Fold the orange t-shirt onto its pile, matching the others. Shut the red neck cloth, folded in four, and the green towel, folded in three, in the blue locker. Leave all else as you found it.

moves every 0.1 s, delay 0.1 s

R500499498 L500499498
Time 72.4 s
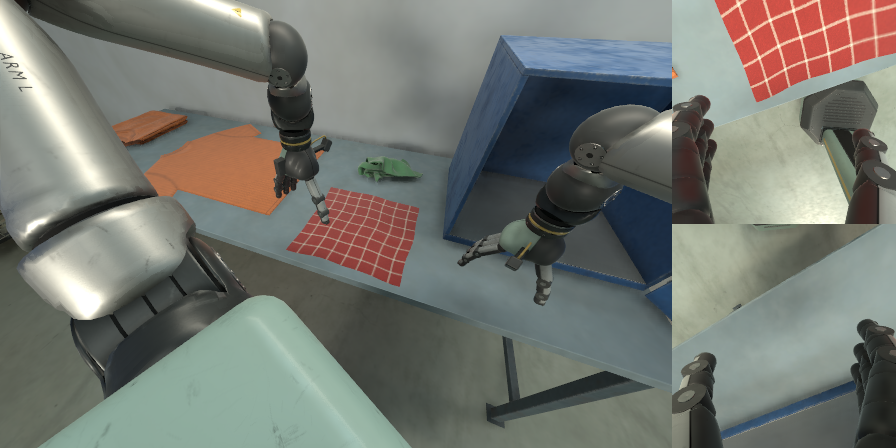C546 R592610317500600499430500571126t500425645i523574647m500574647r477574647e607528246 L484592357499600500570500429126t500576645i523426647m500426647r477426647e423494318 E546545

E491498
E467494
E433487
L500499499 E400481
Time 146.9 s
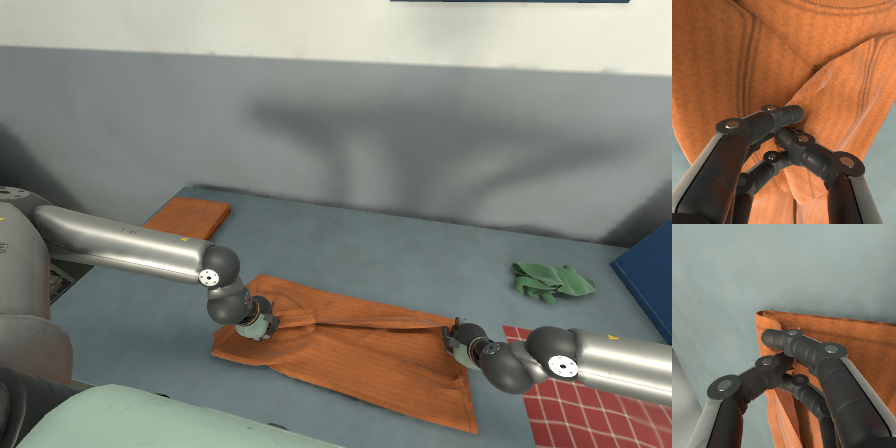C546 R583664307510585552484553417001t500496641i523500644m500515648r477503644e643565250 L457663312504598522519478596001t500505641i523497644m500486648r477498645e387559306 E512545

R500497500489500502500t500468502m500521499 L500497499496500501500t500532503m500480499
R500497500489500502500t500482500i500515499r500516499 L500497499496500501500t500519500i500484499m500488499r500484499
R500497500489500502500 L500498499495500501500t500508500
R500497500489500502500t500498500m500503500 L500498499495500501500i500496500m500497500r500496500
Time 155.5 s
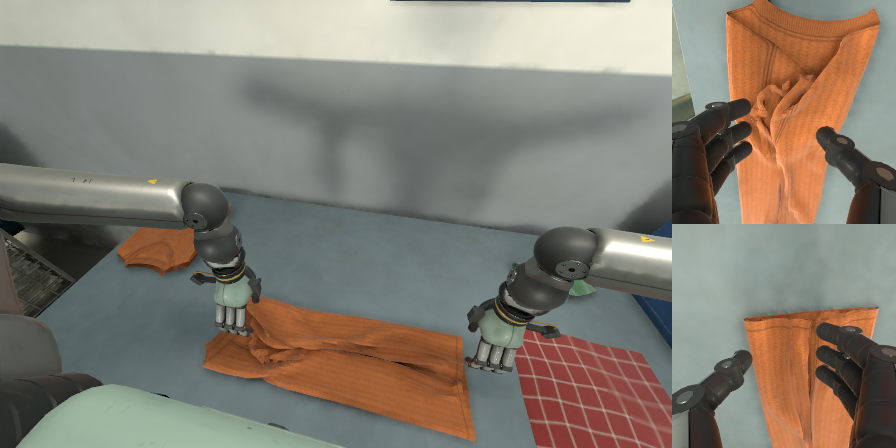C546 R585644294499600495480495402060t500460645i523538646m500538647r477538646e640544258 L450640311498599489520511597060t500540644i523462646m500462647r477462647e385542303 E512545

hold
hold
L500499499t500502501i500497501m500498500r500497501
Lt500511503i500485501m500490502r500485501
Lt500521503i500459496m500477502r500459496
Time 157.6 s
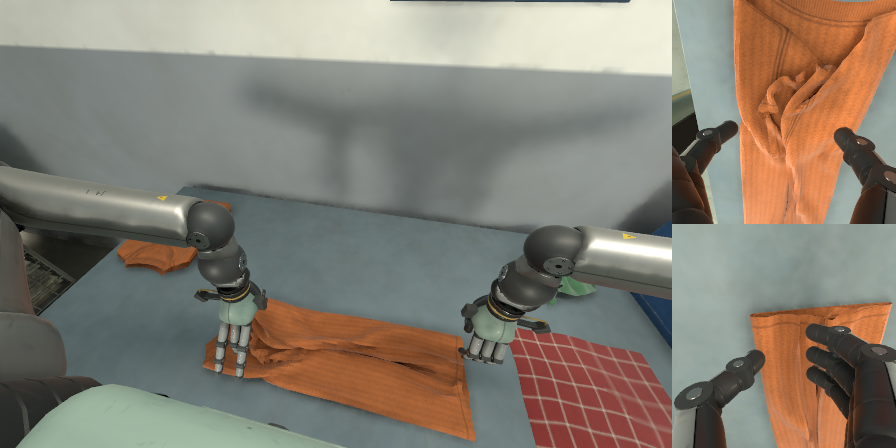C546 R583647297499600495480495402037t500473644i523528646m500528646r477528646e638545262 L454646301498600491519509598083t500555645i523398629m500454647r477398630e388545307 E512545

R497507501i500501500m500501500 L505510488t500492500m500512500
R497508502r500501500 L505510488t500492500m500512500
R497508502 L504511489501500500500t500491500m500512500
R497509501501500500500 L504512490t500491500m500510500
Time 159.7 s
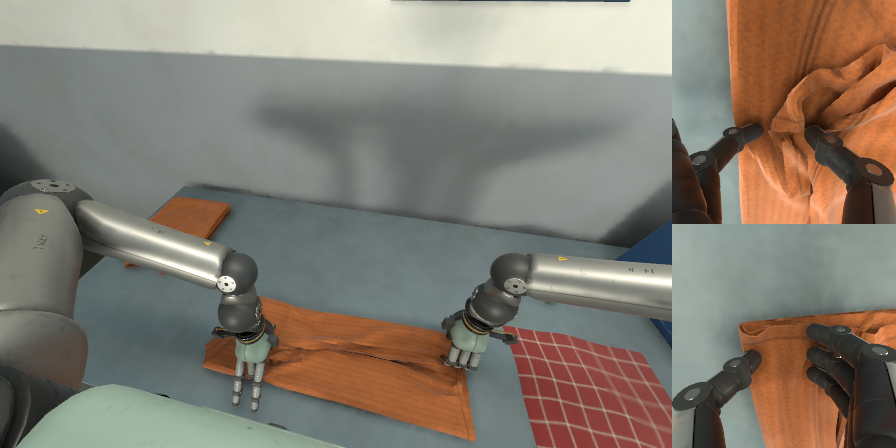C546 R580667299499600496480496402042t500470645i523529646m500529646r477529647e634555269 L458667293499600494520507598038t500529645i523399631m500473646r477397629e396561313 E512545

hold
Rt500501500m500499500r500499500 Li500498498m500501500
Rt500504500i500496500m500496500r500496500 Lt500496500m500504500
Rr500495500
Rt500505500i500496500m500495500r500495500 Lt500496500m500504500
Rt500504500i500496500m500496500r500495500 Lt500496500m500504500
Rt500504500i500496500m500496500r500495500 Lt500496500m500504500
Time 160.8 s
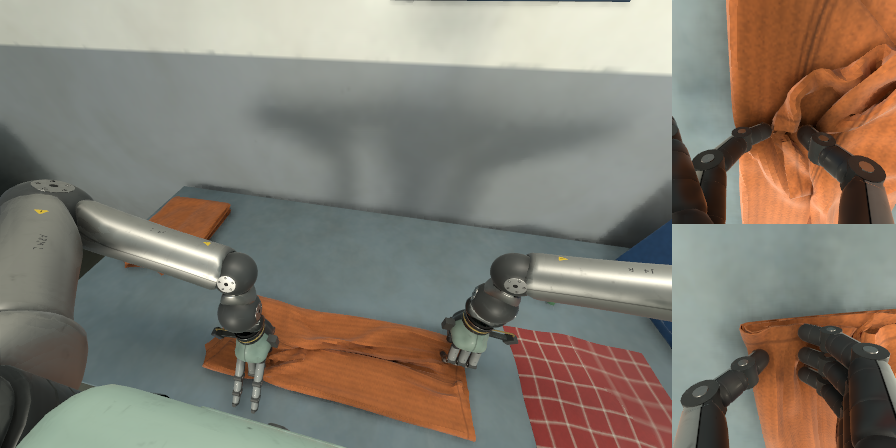C546 R580667299499600496480496402024t500478645i523521646m500520646r477519647e634555269 L458666293499600494519507598021t500521644i523400631m500482646r477397629e396561313 E512545

Rt500504500i500496500m500496500r500495500 Lt500496500m500504500
Rt500504500i500496500m500496500r500495500 Lt500496500m500504500
Rt500504500i500496500m500496500r500494499 Lt500496500m500504500
Rt500504500i500496500m500496500r500494499 Lt500496500m500504500
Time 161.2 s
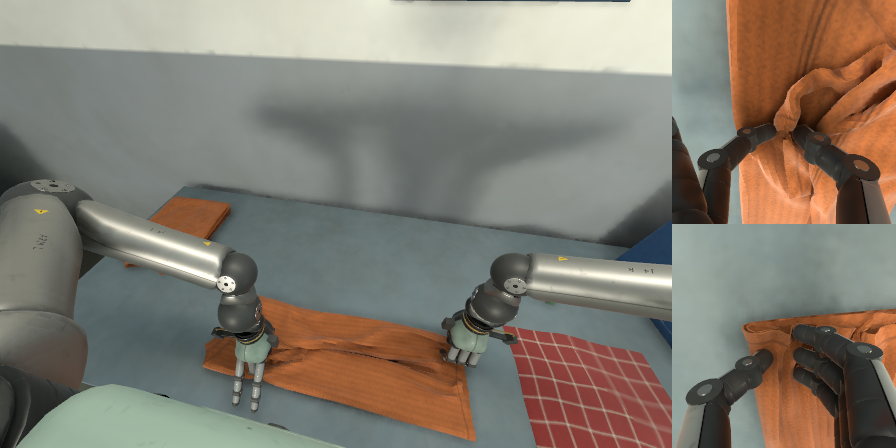C546 R580667299499600496480496402015t500482645i523516646m500515646r477513647e634555269 L458666293499600494519507598011t500516644i523400631m500487646r477397629e396561313 E512545

Rt500504500i500496500m500496500r500495500 Lt500496500m500505500
Rt500505500i500496500m500496500r500496500 Lt500496500m500505500
Ri500496500m500496500r500496500 Lt500496500m500505500
Rt500505500i500496500m500495500r500495500 Lt500496500m500505500
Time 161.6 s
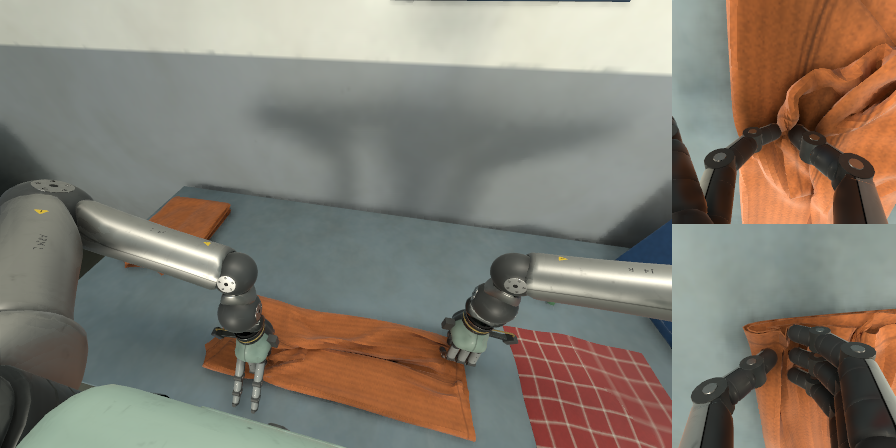C546 R580667299499600496480496402006t500486645i523511646m500511646r477508647e634555269 L458666293499600494519507598002t500512644i523400631m500492647r477397629e396561313 E512545

Rt500505500i500496500m500495500r500495500 Lt500496501m500505500
Rt500505500i500496500m500495500r500495500 Lt500496500m500506499
Rt500506500i500496500m500495500r500495500 Lt500495500m500507499
R500500499t500506500i500495500m500494500 Lt500493499
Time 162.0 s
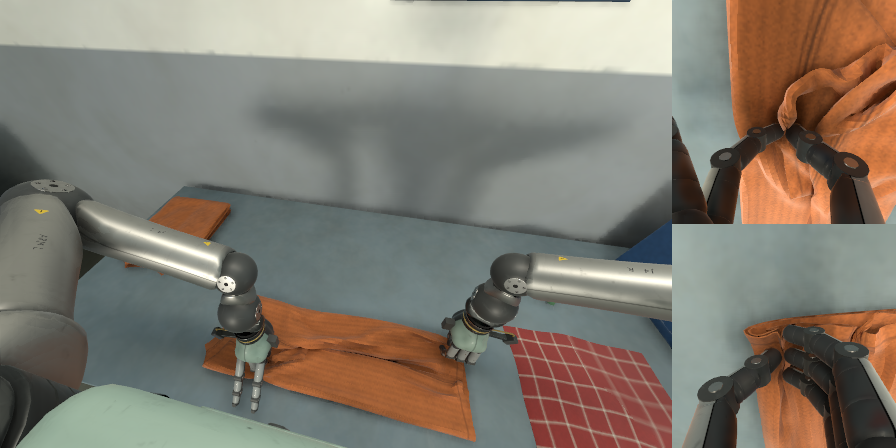C546 R580667299499600496480496402001t500489646i523507646m500507647r477503647e634555269 L458666293499600494519507598000t500511646i523400631m500493648r477397629e396561313 E512545

Rt500507499i500495500m500493499 Lt500494498i500498498m500509496r500501501
Rt500502499i500495500m500497499 Lt500489495i500501501m500517492r500505504
Rt500506497i500499499m500494497r500498499 Lt500484492i500504503m500525487r500506505
Rt500511495i500498498m500492496r500495498 Li500507505m500525487r500506505
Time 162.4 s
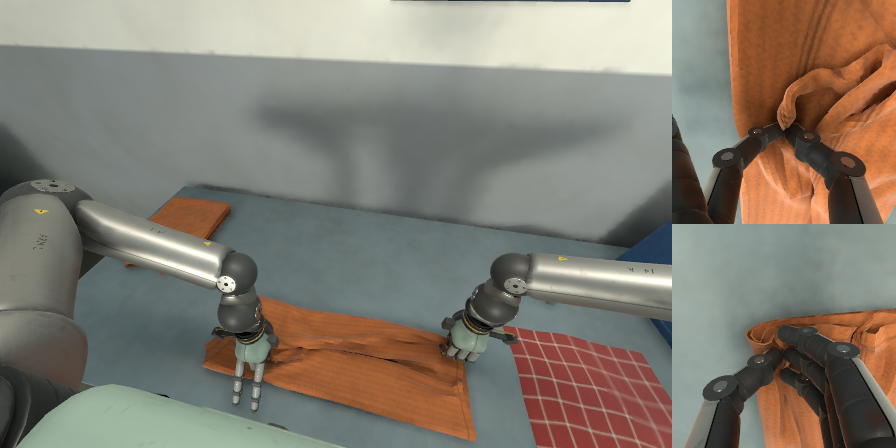C546 R580667299499600496480496402000t500490646i523502647m500507648r477501647e634555269 L458666293499600494519507598000t500509646i523401633m500493648r477401632e396561313 E512545

Rt500516493i500496498m500489496r500493497 Li500507505r500506505
Rt500517492i500495498m500488495r500493497 Li500507505r500506505
R501500500 L500498499i500507504r500507505
R501499501 L500497500i500507504r500507505
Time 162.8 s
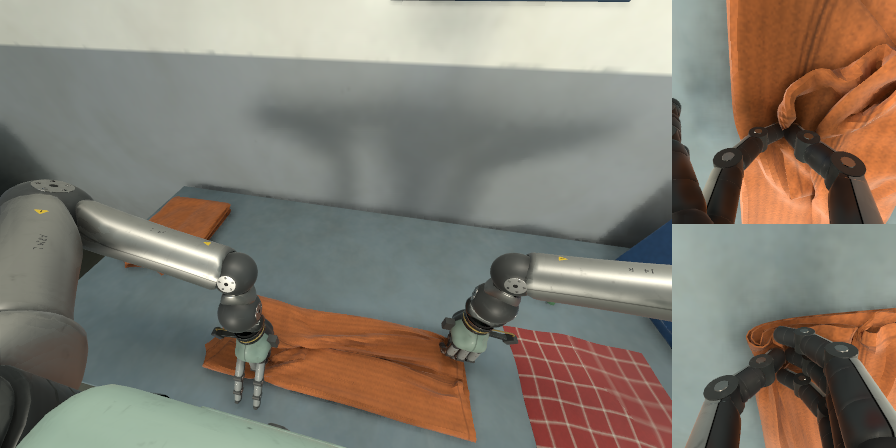C546 R580667299499600496480496402000t500494645i523498644m500509649r477497646e634555269 L458666293499600494519507598000t500509646i523410639m500494648r477407637e396561313 E512545

R500498501499500500500 L500495500i500507504
R500497502498500500500 L500493501i500507504r500504503
R500497503497500500500 L500492501i500507504r500502501
R500496503497500501500 L500491500r500501500
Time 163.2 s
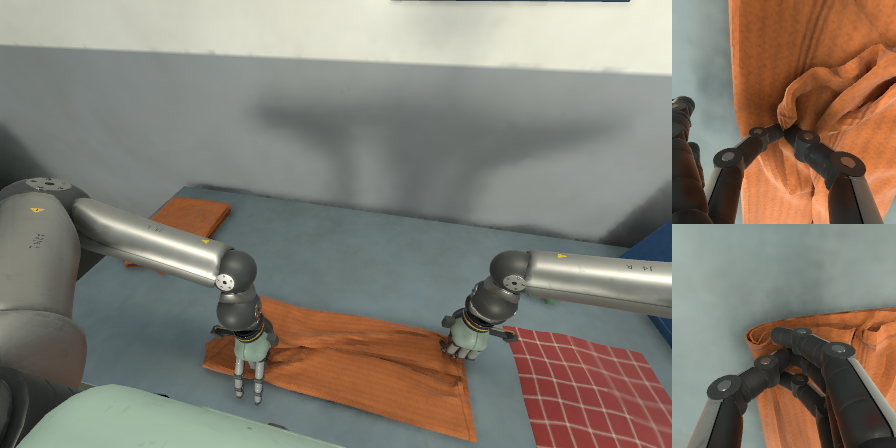C546 R580667300499600494480494402000t500498643i523498644m500508649r477495644e633555271 L458664294499600494519506598000t500507645i523417643m500498647r477412641e395560313 E512545

R501496503497500501500 L500490500499499500500i500504501r500499499
R501495503497500500500 L500490501
R500496502497499500500 L500492501500500500500i500501500m500521488
R500497502 L500493500
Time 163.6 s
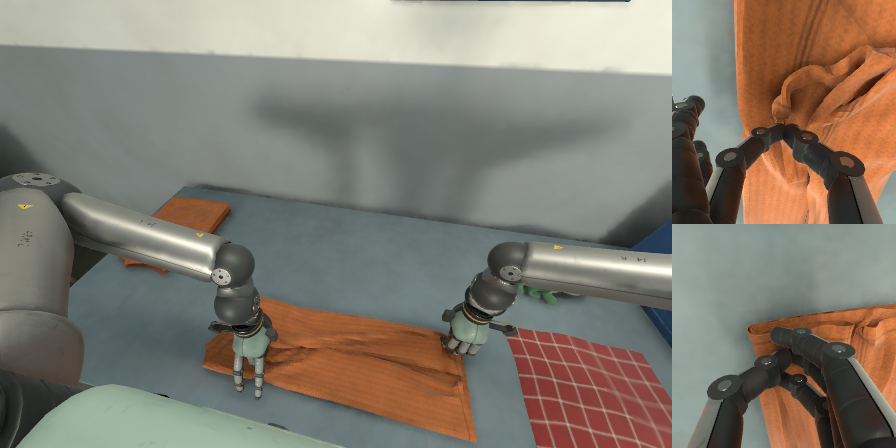C546 R581665302498599489481489403000t500498643i523497644m500509649r477494644e631554272 L458660294499600493519507598000t500507645i523423645m500496648r477416643e394557312 E512545

R500498502498500500500 L500495500t500497499i500495498m500504497r500493495
R500498501 L500496500i500488494r500489492
Lt500496498i500485492m500507496r500487491
Lt500491496i500491495m500515492r500489492
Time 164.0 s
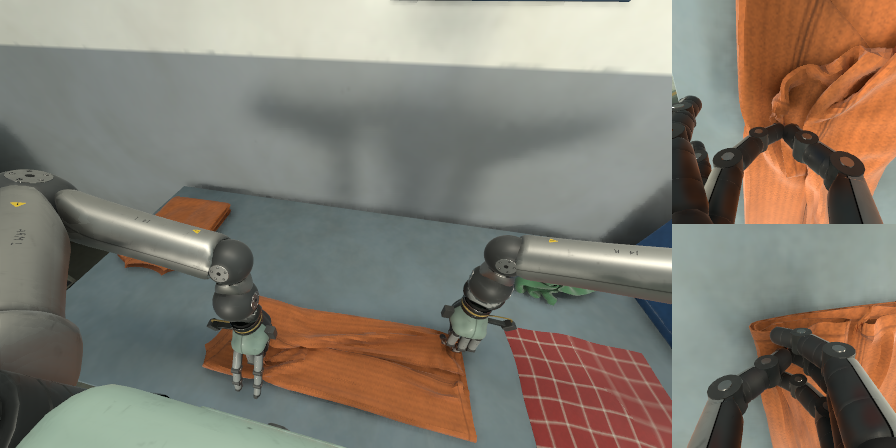C546 R581664303498599487481486403000t500498643i523497644m500509649r477494644e631553273 L458658295499600493519507598000t500507645i523412640m500494648r477411640e394556312 E512545

Lt500489495i500499500m500517491r500495496
Lt500489495i500504502m500519491r500500499
Li500505503m500519490r500501501
Lm500518491
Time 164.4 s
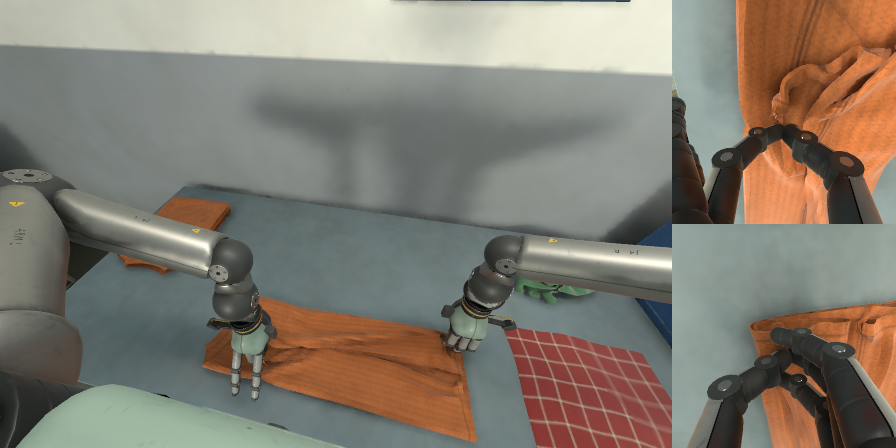C546 R581664303498599487481487403000t500498643i523497644m500509649r477494644e631553273 L458658295499600493519507598000t500506645i523412640m500494647r477410639e394556312 E512545

Lt500490496i500504502m500517492r500498499
Li500504502
Lt500491496m500516492
Lt500493496i500501500m500514493r500499499
Lt500493497i500498499m500513494
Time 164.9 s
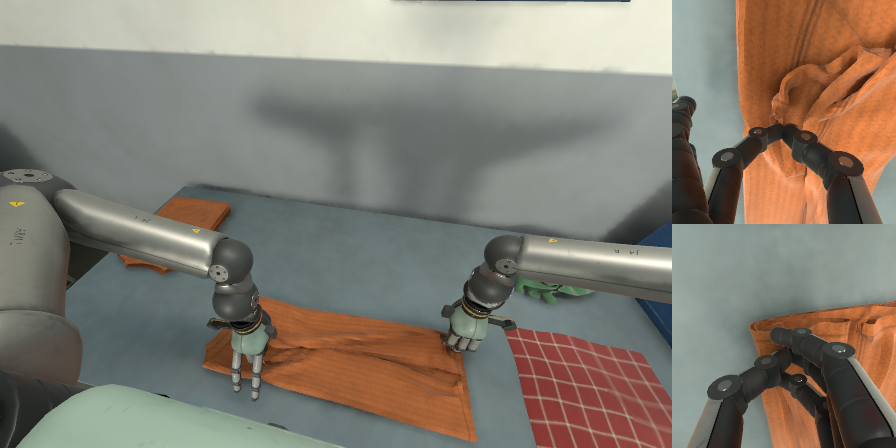C546 R581664303498599487481487403000t500498643i523497644m500509649r477494644e631553273 L458658295499600493519507598000t500506645i523416642m500494648r477408638e394556312 E512545

Lt500492496m500514493
Lt500491496m500516492r500502501
Li500501500r500503502
Lr500503502
Lr500503502
Lt500495498i500500501m500510495r500503502
Lt500510504i500503502m500493502r500506503
Lt500540507i500507503m500466506r500509504
Lt500556504i500509504m500443502r500510504
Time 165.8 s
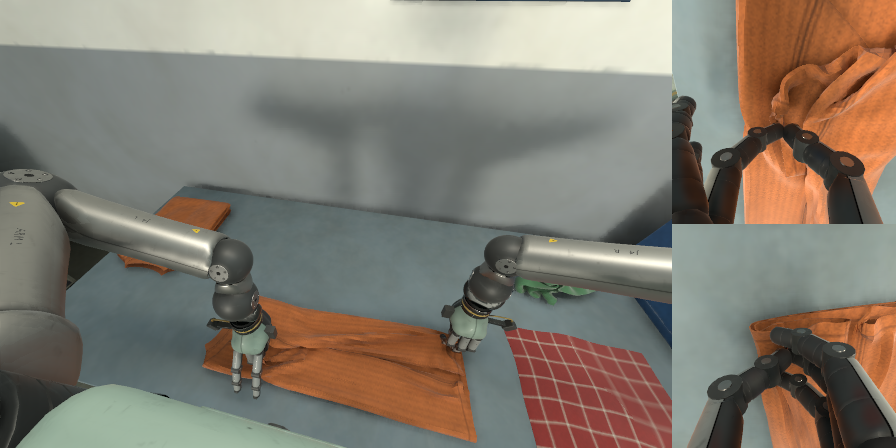C546 R581664303498599487481487403000t500498643i523497644m500509649r477494644e631553273 L458658295499600493519507598031t500525651i523420644m500477652r477419644e394556312 E512545

Lt500555498i500507503m500441496r500509503
Lt500539494m500463494r500506503
Lt500523493m500480494
Lt500511497r500501501
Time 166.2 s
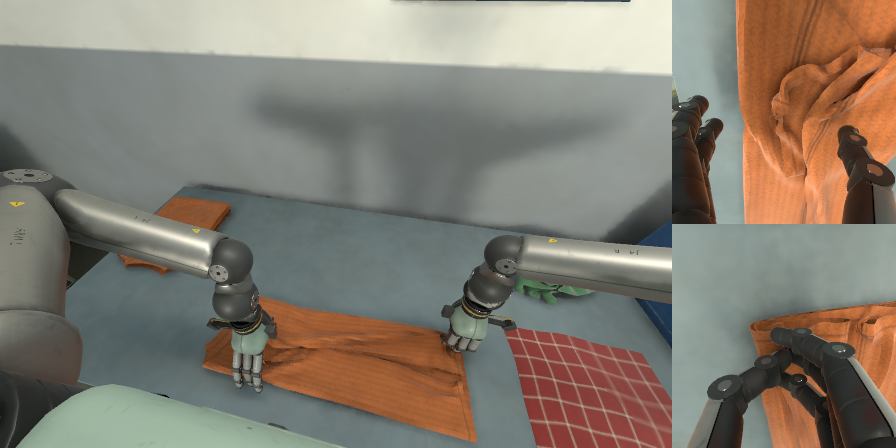C546 R581664303498599487481487403000t500498643i523497644m500509649r477494644e631553273 L458658295499600493519507598121t500569648i523425646m500430648r477425646e394556312 E512545

Lt500507497
L500499500t500501499i500504501m500503500r500504500
L500499502t500495499i500508500m500507500r500507500
L500498505t500492499i500510500m500510500r500510500
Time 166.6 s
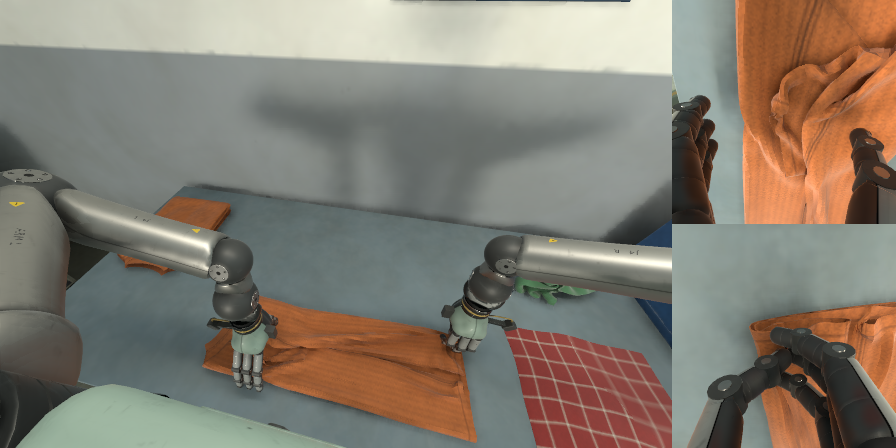C546 R581664303498599487481487403000t500498643i523497644m500509649r477494644e631553273 L458658295499600493519507598124t500572646i523429647m500430647r477430647e394556312 E512545

L500497508t500490499i500511500m500511500r500510500
L500496511501500500500t500491500i500510500m500511500r500510500
L500496513t500493500i500511500m500511500r500510500
L500497514501500500500t500494500i500511500m500511500r500510500
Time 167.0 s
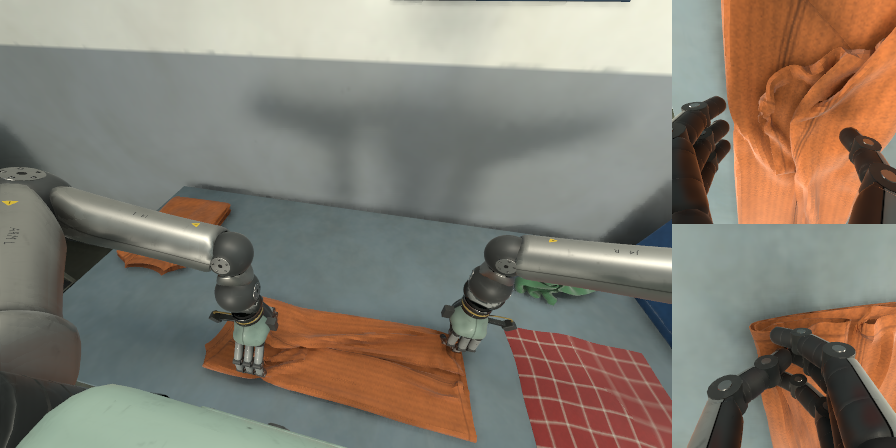C546 R581664303498599487481487403000t500498643i523497644m500509649r477494644e631553273 L458657300499600494519506598100t500561646i523443647m500444647r477442647e393555311 E512545

L500498514t500494500i500511500m500511500r500510500
L500498514501500500500t500493500i500511500m500511500r500511500
L500498514502501500500t500492499i500511500m500512500r500511500
L500499514t500491499i500511500m500512500r500511500
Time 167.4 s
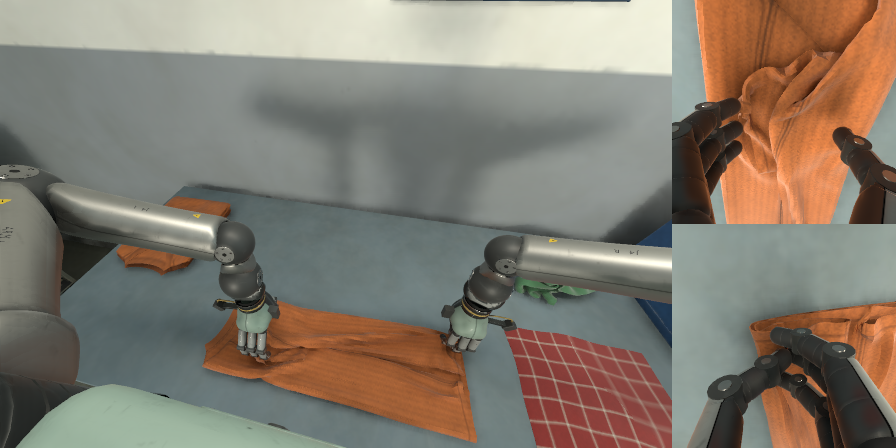C546 R581664303498599487481487403000t500498643i523497644m500509649r477494644e631553273 L458656307499600496520505598076t500553645i523458647m500459647r477457647e393554311 E512545

L501499514501500499500t500491500i500512500m500512500r500511500
L501499514t500490500i500510500m500505500r500511500e502497501
L500500514501500500500t500490500i500505500m500505500r500505500e504496503
L501502514t500490500i500503500r500504500
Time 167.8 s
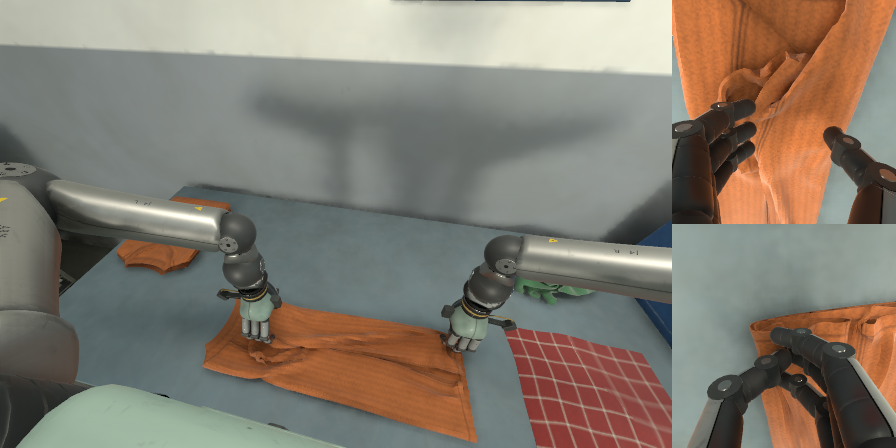C546 R581665303498599487481487403000t500498643i523497644m500509649r477494644e631554273 L459657314499600496519504598058t500543645i523467647m500467647r477467647e393553312 E512545

L501503513t500490500
L501505512t500499500i500502500
L501507511t500496499i500504499m500504499r500504499
L500508508i500501500m500501500r500501500
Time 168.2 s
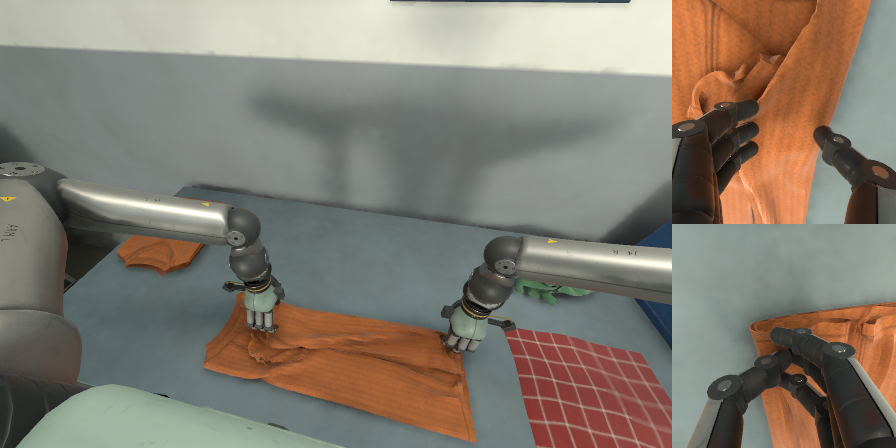C546 R581665302498599487481487403000t500498643i523497644m500509649r477494644e631554273 L459660319499600496519504598051t500538645i523469647m500469647r477469647e395554313 E512545

L500509503t500498500r500501500
L500508500t500494499i500502499m500502499r500502499
L500505499t500499500i500499500m500499500r500499500
L500502499t500499500i500501500m500501500r500501500
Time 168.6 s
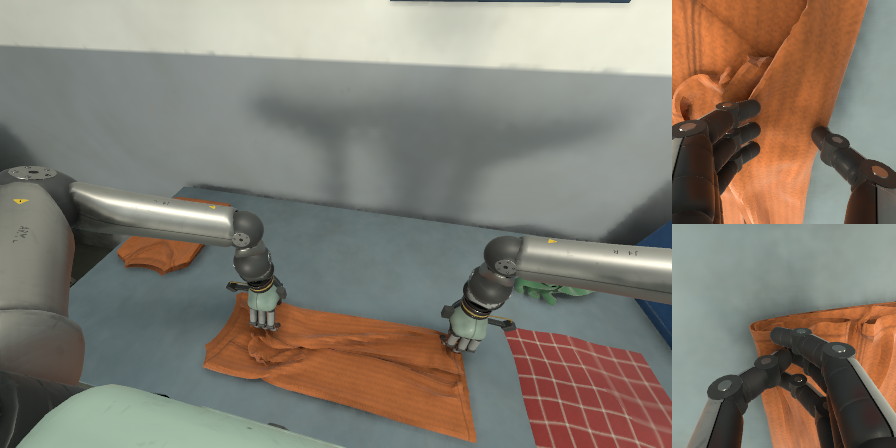C546 R581665302498599487481487403000t500498643i523497644m500509649r477494644e631554273 L459663320499600496519504598045t500534645i523471646m500471646r477470646e396556313 E512545

Lt500499500i500498500m500498500r500498500
Li500499500r500499500
hold
Lm500499500
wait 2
L500500499
L500502499
L500503499
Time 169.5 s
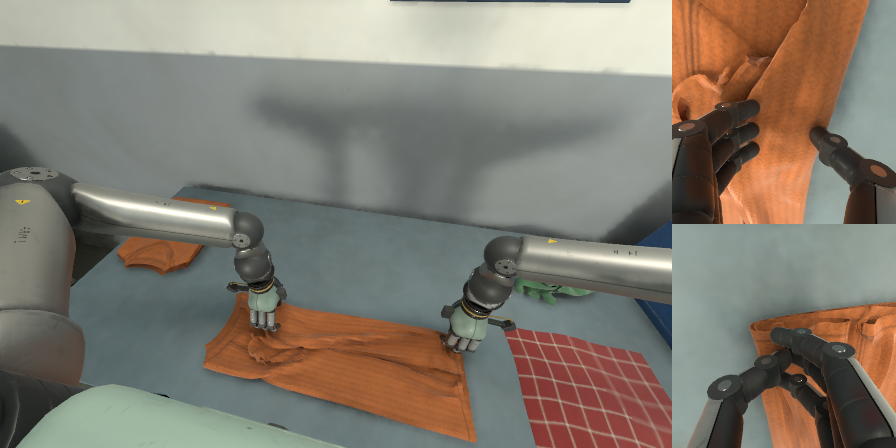C546 R581665302498599487481487403000t500498643i523497644m500509649r477494644e631554273 L459664320499600497519504598046t500533645i523470646m500469646r477469647e396556313 E512545

L500502499
L500502499
L500502499
L500503499
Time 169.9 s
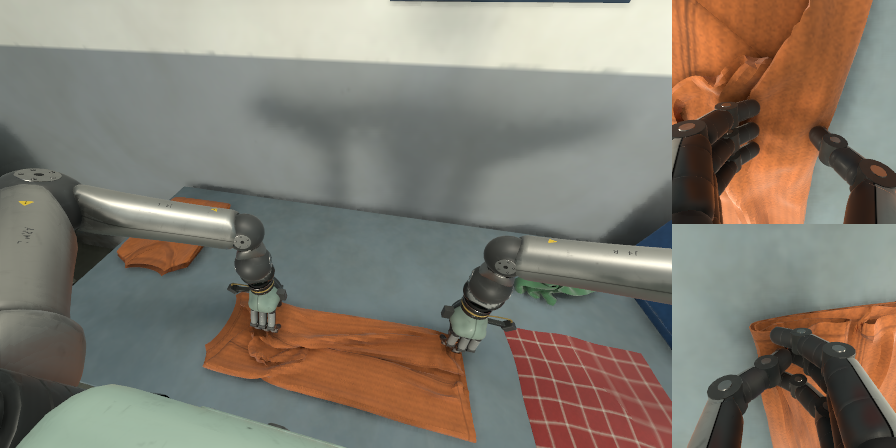C546 R581665302498599487481487403000t500498643i523497644m500509649r477494644e631554273 L459665320499600497519504598046t500533645i523470646m500469646r477469647e396557313 E512545

L500503499
L500502498
L500502499
L500503499
